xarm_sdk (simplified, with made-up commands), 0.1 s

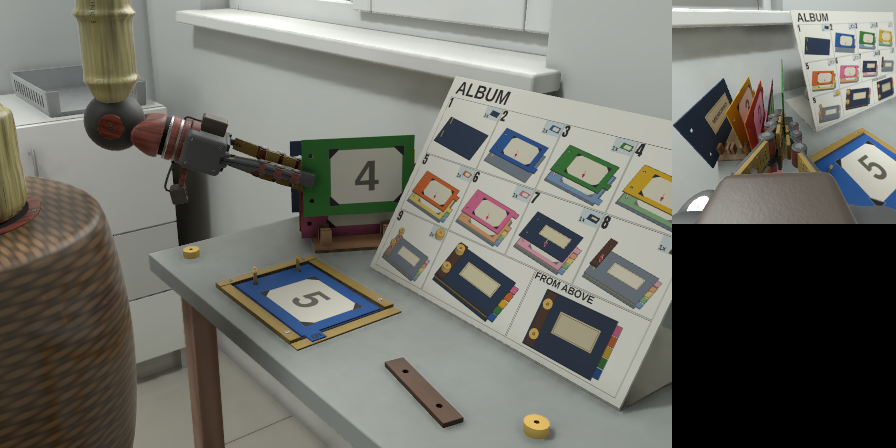R 514 26 119, 80 -49 -34, -52 -86 2, 1. Base. Camera -108 -814 452, 59 72 -37, 77 -63 0
arm.set_servo_cartesian([514.1, 25.6, 118.8, 177.2, -70.2, -28.4])
arm.set_gripper_position(7)
base.move(0.0, 0.0, 0.0)

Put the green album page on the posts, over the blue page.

arm.set_servo_cartesian([515.3, 34.1, 174.2, 158.1, -71.0, -12.4])
arm.set_gripper_position(0)
base.move(-0.1, 0.0, 0.0)
